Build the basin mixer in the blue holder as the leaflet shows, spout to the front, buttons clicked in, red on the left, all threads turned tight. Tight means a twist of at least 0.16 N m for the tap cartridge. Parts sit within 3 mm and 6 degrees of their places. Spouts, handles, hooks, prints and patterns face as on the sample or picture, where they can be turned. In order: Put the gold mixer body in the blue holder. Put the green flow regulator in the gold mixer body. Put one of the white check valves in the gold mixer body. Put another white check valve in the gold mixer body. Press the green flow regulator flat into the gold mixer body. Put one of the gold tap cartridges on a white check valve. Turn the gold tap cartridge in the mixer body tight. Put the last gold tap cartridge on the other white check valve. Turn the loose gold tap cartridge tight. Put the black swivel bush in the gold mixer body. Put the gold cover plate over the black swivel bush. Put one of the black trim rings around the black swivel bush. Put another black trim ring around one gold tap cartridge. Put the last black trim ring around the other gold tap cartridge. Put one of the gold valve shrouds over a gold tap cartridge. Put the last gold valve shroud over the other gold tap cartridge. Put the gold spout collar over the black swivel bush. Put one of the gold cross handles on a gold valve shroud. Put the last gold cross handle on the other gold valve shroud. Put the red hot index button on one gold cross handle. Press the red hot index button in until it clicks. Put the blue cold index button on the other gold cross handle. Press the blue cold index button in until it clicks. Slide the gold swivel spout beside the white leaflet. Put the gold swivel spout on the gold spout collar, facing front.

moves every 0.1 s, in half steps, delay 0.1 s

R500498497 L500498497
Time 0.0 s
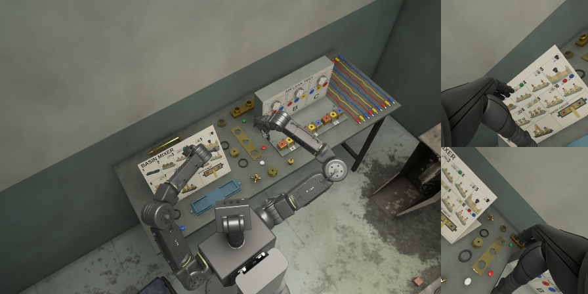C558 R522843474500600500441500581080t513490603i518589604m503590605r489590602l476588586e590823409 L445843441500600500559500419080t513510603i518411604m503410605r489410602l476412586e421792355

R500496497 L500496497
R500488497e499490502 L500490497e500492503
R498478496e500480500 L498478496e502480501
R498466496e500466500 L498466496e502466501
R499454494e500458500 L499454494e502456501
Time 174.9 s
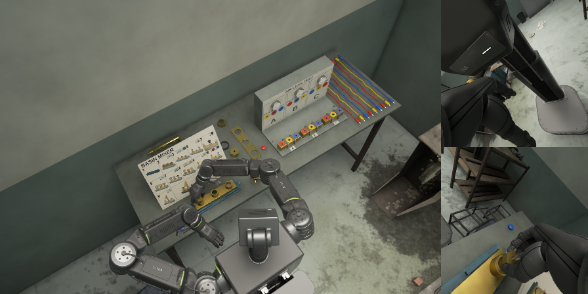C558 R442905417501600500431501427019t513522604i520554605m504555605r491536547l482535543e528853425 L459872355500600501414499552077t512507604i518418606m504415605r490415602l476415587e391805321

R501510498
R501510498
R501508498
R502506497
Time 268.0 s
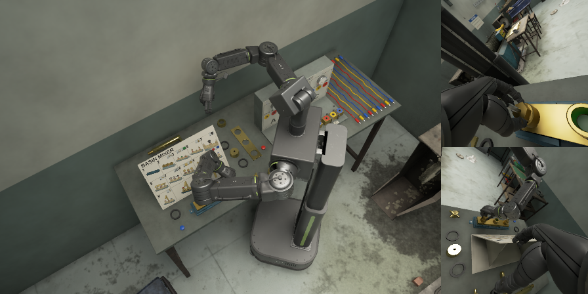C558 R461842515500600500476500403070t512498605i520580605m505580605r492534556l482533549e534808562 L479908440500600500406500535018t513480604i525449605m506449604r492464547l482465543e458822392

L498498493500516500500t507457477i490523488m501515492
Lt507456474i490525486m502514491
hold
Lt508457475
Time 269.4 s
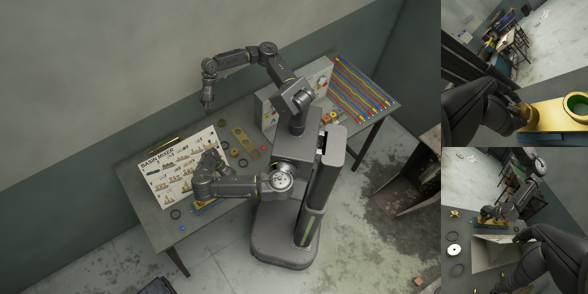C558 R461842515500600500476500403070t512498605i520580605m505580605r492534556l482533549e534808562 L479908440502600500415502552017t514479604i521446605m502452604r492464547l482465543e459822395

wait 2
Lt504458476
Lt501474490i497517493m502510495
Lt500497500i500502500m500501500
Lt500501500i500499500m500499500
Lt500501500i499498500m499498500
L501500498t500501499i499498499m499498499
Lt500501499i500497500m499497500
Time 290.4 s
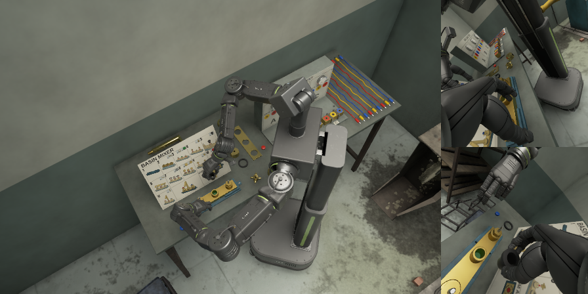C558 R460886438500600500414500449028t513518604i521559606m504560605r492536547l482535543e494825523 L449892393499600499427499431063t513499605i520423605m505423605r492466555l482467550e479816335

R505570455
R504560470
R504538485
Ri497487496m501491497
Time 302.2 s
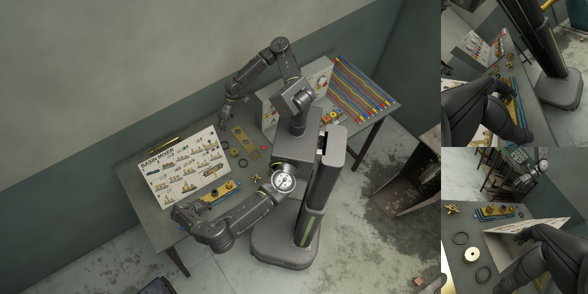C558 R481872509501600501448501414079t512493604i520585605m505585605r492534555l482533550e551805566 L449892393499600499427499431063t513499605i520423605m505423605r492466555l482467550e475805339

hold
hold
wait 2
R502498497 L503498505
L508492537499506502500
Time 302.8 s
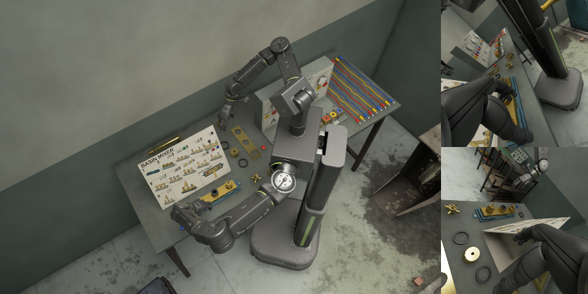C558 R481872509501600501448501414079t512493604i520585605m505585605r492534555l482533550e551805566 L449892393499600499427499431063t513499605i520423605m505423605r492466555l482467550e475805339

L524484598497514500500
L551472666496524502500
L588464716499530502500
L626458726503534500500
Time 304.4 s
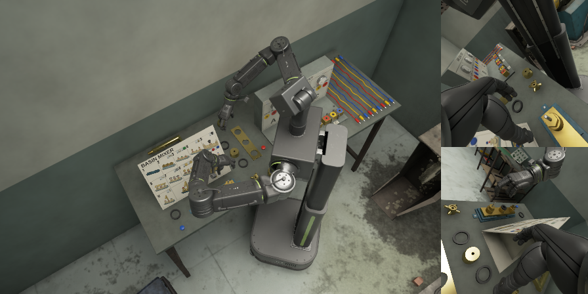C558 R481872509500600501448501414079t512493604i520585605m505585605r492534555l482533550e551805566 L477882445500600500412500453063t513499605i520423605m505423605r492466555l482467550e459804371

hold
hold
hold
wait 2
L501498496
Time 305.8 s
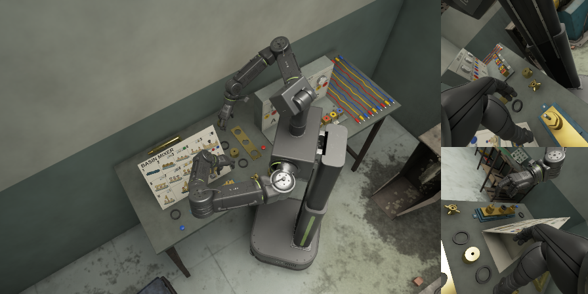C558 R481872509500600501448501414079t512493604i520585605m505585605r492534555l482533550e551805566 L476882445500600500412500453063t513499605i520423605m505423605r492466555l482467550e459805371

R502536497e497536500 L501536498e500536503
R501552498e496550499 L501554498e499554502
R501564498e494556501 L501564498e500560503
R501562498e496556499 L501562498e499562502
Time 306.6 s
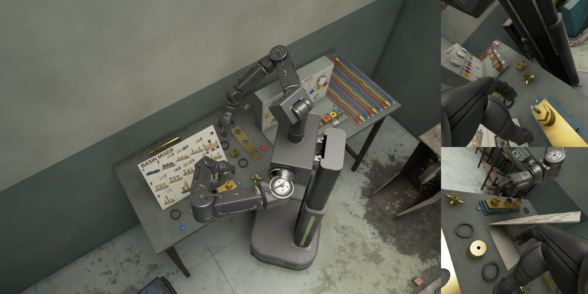C558 R481887509500600501448501414079t512493604i520585605m505585605r492534555l482533550e550820566 L476897445500600500412500453063t513499605i520423605m505423605r492466555l482467550e459820371

hold
R501500498
hold
hold
L501500498
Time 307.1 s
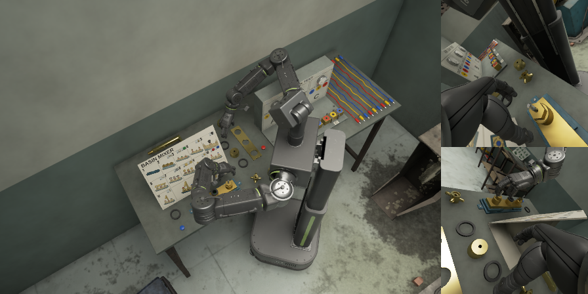C558 R481890509500600501448501414079t512493604i520585605m505585605r492534555l482533550e551823566 L476900445500600500412500453063t513499605i520423605m505423605r492466555l482467550e459822371

Le499488507
Le499464520
Le500442538
Le502432545
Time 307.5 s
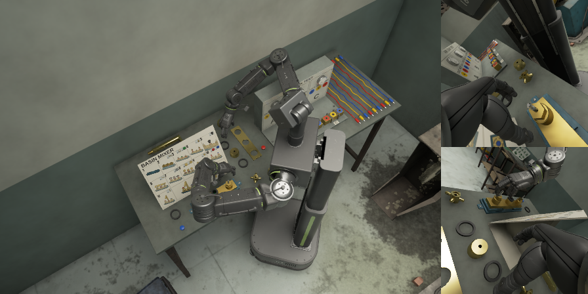C558 R481890509501600501448501414079t512493604i520585605m505585605r492534555l482533550e551823566 L476900445500600500411500453063t513499605i520423605m505423605r492466555l482467550e459820372

Le506432551
Le506450541
hold
hold
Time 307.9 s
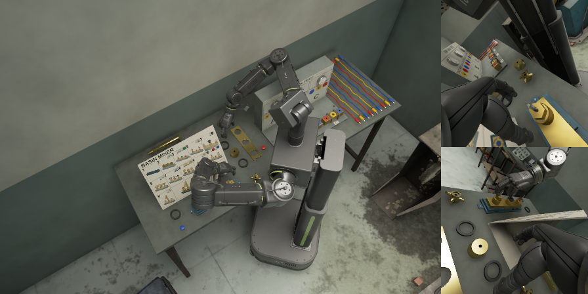C558 R481890509501600501448501414079t512493604i520585605m505585605r492534555l482533550e551823566 L476900445500600500412500453063t513499605i520423605m505423605r492466555l482467550e460809380

hold
hold
L503492500
L507466503501500498500e502500481
L508428506501502496500e505500458
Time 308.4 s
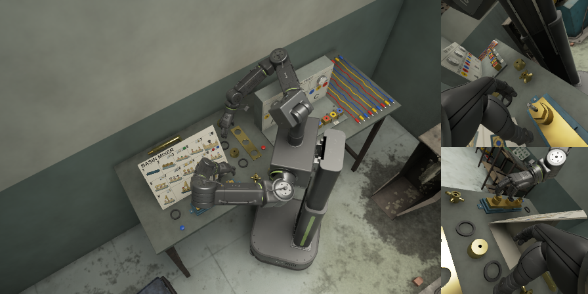C558 R481890509500600501448501414079t512493604i520585605m505585605r492534555l482533550e551823566 L476900445500600500412500453063t513499605i520423605m505423605r492466555l482467550e460808381

L504400501501502498500e509502438
L498402496499500502500e509504441
R502498497 L496432492
hold
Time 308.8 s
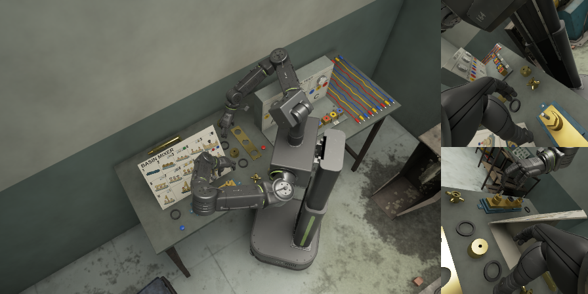C558 R481890509500600501448501414079t512493604i520585605m505585605r492534555l482533550e551823566 L477886446501600500411501454063t513499605i520423605m505423605r492466555l482467550e462807373

hold
hold
hold
hold
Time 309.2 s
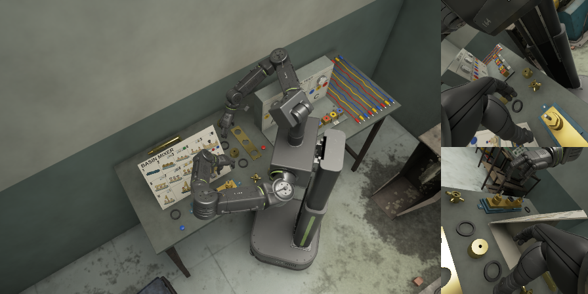C558 R481890509500600501448501414079t512493604i520585605m505585605r492534555l482533550e551823566 L476882445500600499411500454063t513499605i520423605m505423605r492466555l482467550e462807371

Le498510496
Le496524492
Le495534483
L500498497502500501500
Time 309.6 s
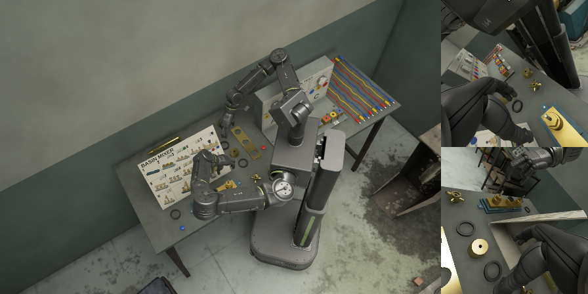C558 R481890509500600501448501414079t512493604i520585605m505585605r492534555l482533550e551823566 L477882445500600499411500454063t513499605i520423605m505423605r492466555l482467550e462809370

hold
hold
hold
R497494507500504500500 L510508516
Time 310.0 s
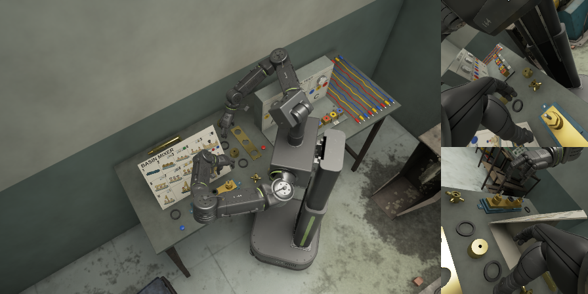C558 R481890509500600501448501414079t512493604i520585605m505585605r492534555l482533550e551823566 L476882445500600500411500454063t513499605i520423605m505423605r492466555l482467550e462812368

R491488518500508500500 L520518536502500501500
R481490533500516500500 L532532566503498502500
R475496544500526500500 L541540589505498504500
R472504552499534502500 L549546606506496505500e485524606
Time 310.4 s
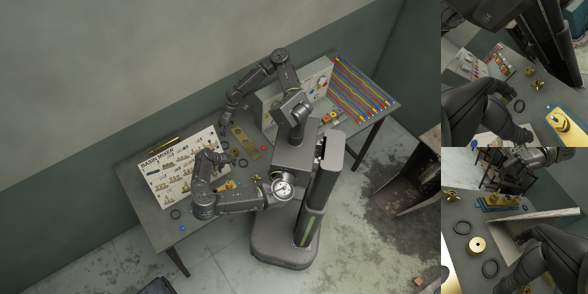C558 R479889511501600501445501417079t512493604i520585605m505585605r492534555l482533550e552823566 L479884450499600500412500453063t513499605i520423605m505423605r492466555l482467550e460813374

R470506553499538502500 L554550612507496503500e492522616
R470506553499540502500 L554552615509496505500e499526620
R470506550500540500500 L554552615509496505500e508528622
R469508552502540501500 L552552614509496507500
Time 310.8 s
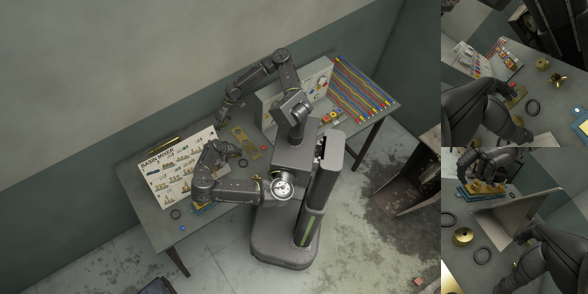C558 R474890521500600499428500430079t512493604i520585605m505585605r492534555l482533550e554824566 L487893470497600503412499452063t513499605i520423605m505423605r492466555l482467550e458817393

R469508552502536501500 L552552614509496507500
R473508547502526501500 L552552614511496506500
R476506540502516501500e494502501 L554554612509496505500e535572600
R484502523e491506498 L552558608509496505500e539594585
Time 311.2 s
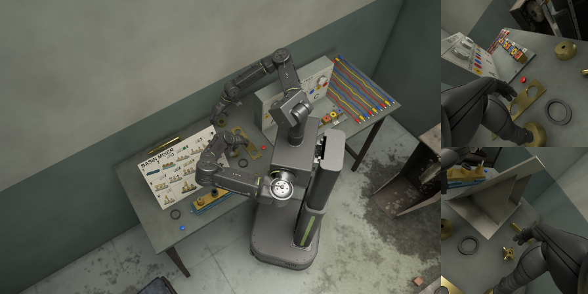C558 R469891529500600499416500446079t512493604i520585605m505585605r492534555l482533550e554824566 L494901487494600507413498450063t513499605i520423605m505423605r492466555l482467550e462823413

R493500509 L548560600e545608575
L535560574506498505500e541602551
L521554545505498504500e533584529
R502498497500500500500 L509538517
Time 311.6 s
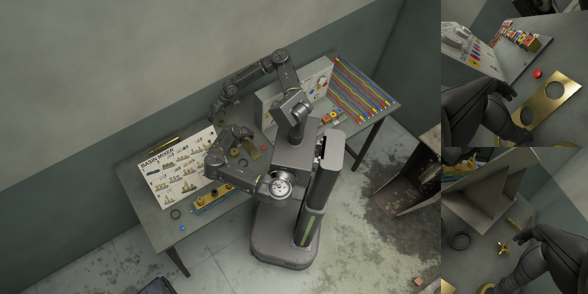C558 R466892533500600500414500450079t512493604i520585605m505585605r492534555l482533550e553825566 L503911506492599510414498449063t513499605i520423605m505423605r492466555l482467550e469839427

hold
hold
hold
R502498497
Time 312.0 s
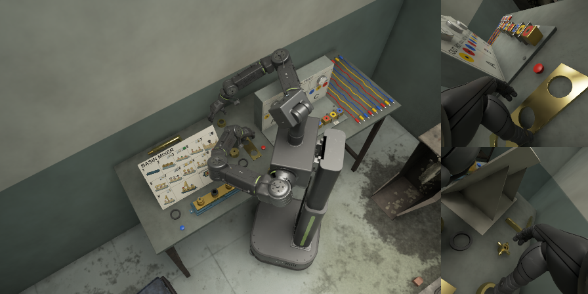C558 R466892533500600500414500450079t512493604i520585605m505585605r492534555l482533550e553825566 L504917510491599511415498448063t513499605i520423605m505423605r492466555l482467550e471846428

L501500498t500501500
L500508497502500501500t500495500i500503500m500503500l500500499
L498518499t500499500i501500500m501500500l500501500e507526498
L498526499t500493500i500504500m500504500l500500499e510536498
L498528499t500502500i500499500m500499500l501500500e512542497
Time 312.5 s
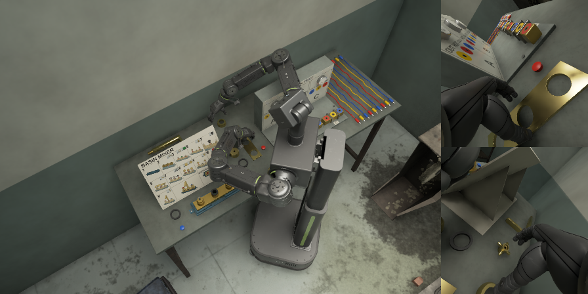C558 R466892533500600500414500450079t512493604i520585605m505585605r492534555l482533550e553825566 L504919510490599512415498448059t513496605i520425605m505424605r492466555l482467550e471847428

L500528497e512538497
L501526498e512534497
L502518497
L501508498i500499500
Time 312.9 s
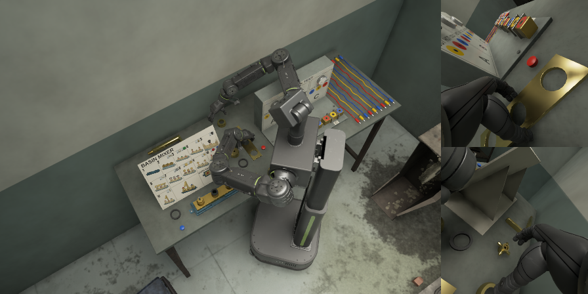C558 R466892533500600500414500450079t512493604i520585605m505585605r492534555l482533550e553825566 L504924510491599512415498448061t513498605i520425605m505424605r492466555l483467550e473853427

hold
hold
Lt500499500i501503500m500503500
L501506498t500497500i500505500m500505500e504510501
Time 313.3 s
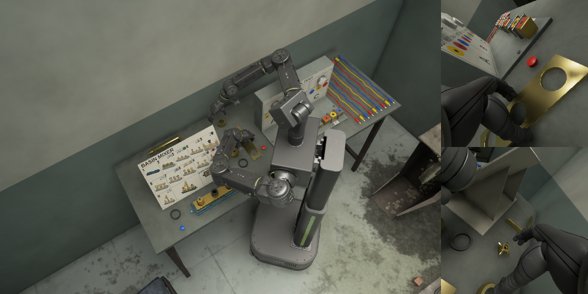C558 R466892533500600500414500450079t512493604i520585605m505585605r492534555l482533550e553825566 L504924510491599512415499448061t513498605i520424605m505424605r492466555l483467550e473855427

L501504498i500506500e506514499
L500502497t500496500i500506501m500505500e505516497
Lt500501500i500506501m500505500e505514497
L500500497m501500500
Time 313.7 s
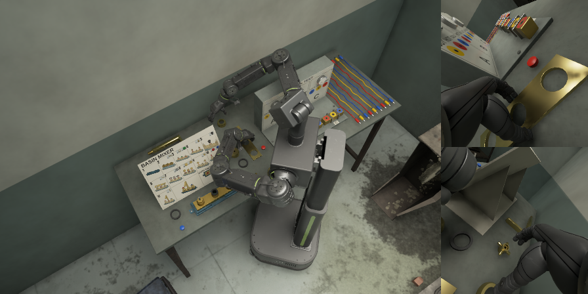C558 R466892533500600500414500450079t512493604i520585605m505585605r492534555l482533550e553825566 L504924510491599512415499448057t513496605i520426605m505428605r492466555l483467550e474857426

Li500505500m500499500
Lt500501500i500504500
hold
Li500505500
Lt500501500
hold
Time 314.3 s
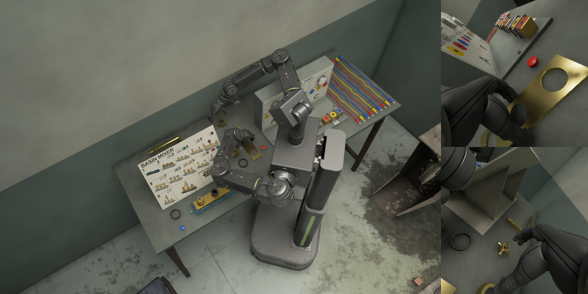C558 R466892533500600500414500450079t512493604i520585605m505585605r492534555l482533550e553825566 L504924510491599512415499448059t513499605i520427605m505427605r492466555l483467550e474858426

Li500505500
Lt500501500
Li500505500
Li500505500
Lt500501500
Li500502500
Lt500492500i500504500m500504499
Lt501483500i500508500m500508499r500500498l500500498
Lt501478499i499512499m500511498
Lr500500497
Lt501480498i499514499m500512498l500500498
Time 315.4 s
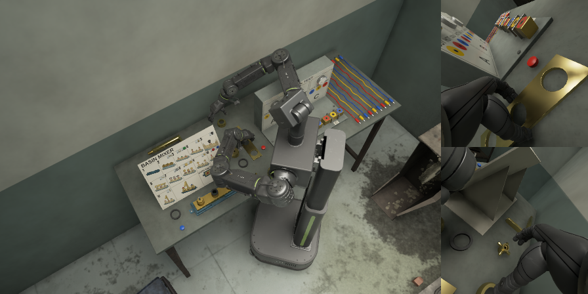C558 R466892533500600500414500450079t512493604i520585605m505585605r492534555l482533550e553825566 L504924510491599512415498448054t513495605i520428605m505429605r492466554l482467549e474857426

Lm500512498r500500498
L499490494r500500498l501500498e499506494
L499470489t501479498r500500498l501499498e494506485
L497446475e485508468
L495426455500502500500t502485498i500509499m500509499r500500498l500500498e478512447
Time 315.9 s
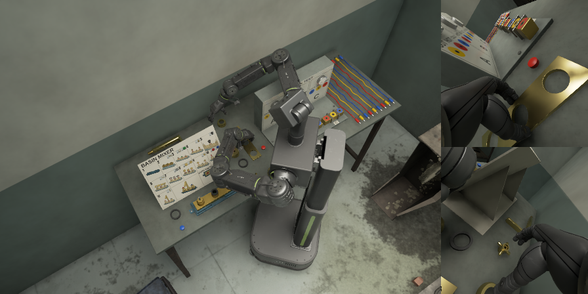C558 R466892533500600500414500450079t512493604i520585605m505585605r492534555l482533550e553825566 L504923510490599512415498448047t512492605i519432605m505433605r492467551l482467546e473858425

L492416437t501488496i500511498m500511498r500499498l500500498e471506433
L489416430t499506501i501498501m500497502r500500502l500501502
L492442450t499503502i501501501m500500502r500500506l500501506
Li501500502m500501503
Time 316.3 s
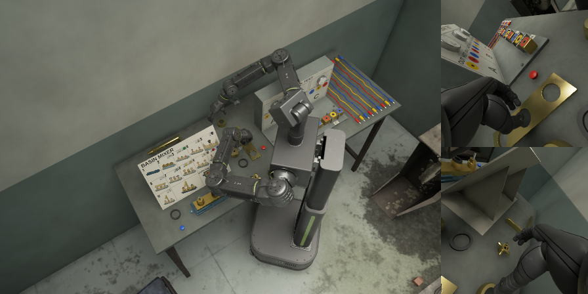C558 R466892533500600500414500450079t512493604i520585605m505585605r492534555l482533550e553824566 L502909501490599512414498448011t514471602i519447604m505446603r492466549l482466544e469859414

Lt500499501m500504500
Lt500496500i500505500m500505500
L502498497t500496501i500506500m500506500
Lt500496500i500506500
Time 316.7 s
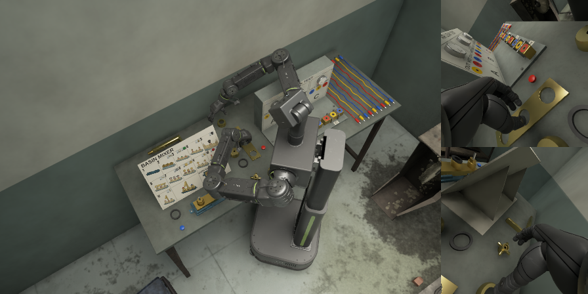C558 R466892533500600500414500450079t512493604i520585605m505585605r492534555l482533550e553825566 L502906498490599512414498448016t513476604i520447606m505446605r492466555l482467550e467857412

Lt500496500i500506500m500505500
Lt500495500i500506500m500506500
Lt500495500i500506500m500506500
Lt499500500i500501500m500499500
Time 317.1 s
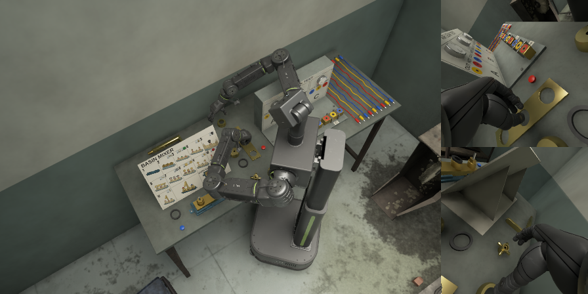C558 R466892533500600500414500450079t512493604i520585605m505585605r492534555l482533550e553824566 L502906498490599512414498449004t513470605i520454606m505453606r492466555l482467550e467857411

L502502504t500508500i500487501m500490500
L501506511498500499500t500514500i500483501m500484500
L502510517497500498500t500517500i501479501m500482500
L502510520t500518500i500480498m500481500
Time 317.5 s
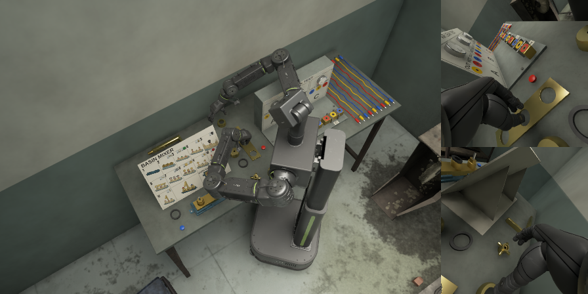C558 R466892533500600500414500450079t512493604i520585605m505585605r492534555l482533550e553824566 L502906499491599512414498449014t513475605i520449608m505447606r492466555l482467550e467857412

L504510521497500498500t500519500i500479498m500482500
L504510521497500498500m500487500
L502512520497500498500
L502512520497502498500
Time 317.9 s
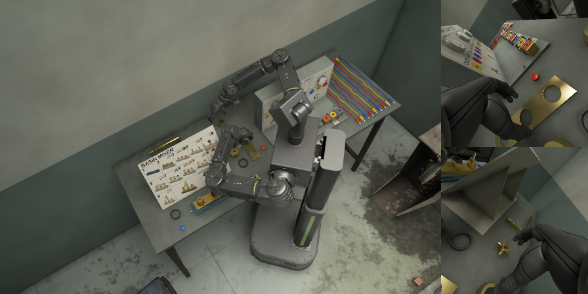C558 R466892533500600500414500450079t512493604i520585605m505585605r492534555l482533550e553824566 L502908502492599510414498449054t513494605i520427606m506427606r492466555l482467550e470858417

L502514520497502498500
L502514520498500496500
L503514518498500496500
L502516517497500498500
